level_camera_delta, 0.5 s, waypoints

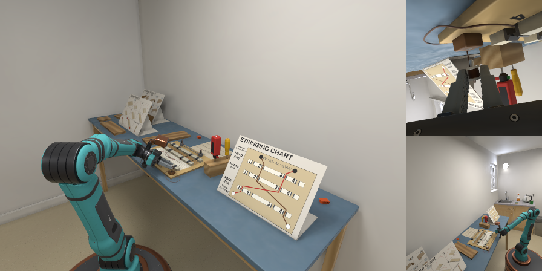R -170 597 1083, 90 42 -9, 10 0 100, 17. Base. Camera 662, 1 36 93, 100 -2 0

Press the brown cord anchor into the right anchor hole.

R499506500500500501483 B500500500
